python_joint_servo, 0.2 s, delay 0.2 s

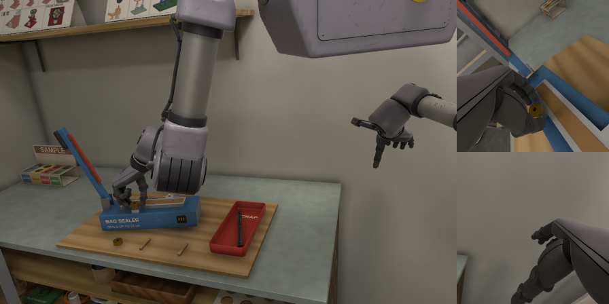R joints -36 7 131 143 60 -107, 304 -285 172, 33 -8 -94, 55 -79 26, 96, tips 15 -12 123, 26 105 124, 5 106 125, -16 106 122, -40 102 103. L joints -6 17 88 -18 -69 74, 398 474 102, 0 -1 -100, -41 -91 1, 32, tips 15 -23 124, 23 -71 125, 5 -70 125, -11 -40 66, -27 -38 59. Torso joints 722. Base. Camera -562 318 570, 93 -14 -34, -18 -98 -9
right.servo_j([-0.636, 0.115, 2.294, 2.493, 1.047, -1.874])
right.gripper.move(0.096)
right.move_thumb(0.015, -0.012, 0.123)
right.move_index(0.026, 0.105, 0.124)
right.move_middle(0.005, 0.106, 0.125)
right.move_ring(-0.016, 0.106, 0.122)
right.move_little(-0.040, 0.102, 0.103)
left.servo_j([-0.106, 0.300, 1.536, -0.315, -1.198, 1.297])
left.gripper.move(0.032)
left.move_thumb(0.015, -0.023, 0.124)
left.move_index(0.023, -0.071, 0.125)
left.move_middle(0.005, -0.070, 0.125)
left.move_ring(-0.011, -0.040, 0.066)
left.move_little(-0.027, -0.038, 0.059)
torso.move(0.722)
base.move(0.000, 0.000, 0.000)

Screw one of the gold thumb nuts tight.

right.servo_j([-0.635, 0.117, 2.294, 2.496, 1.048, -1.874])
left.servo_j([0.188, 0.211, 1.222, -0.379, -1.680, 1.985])
left.gripper.move(0.033)
left.move_thumb(0.015, -0.022, 0.124)
left.move_index(0.023, -0.071, 0.126)
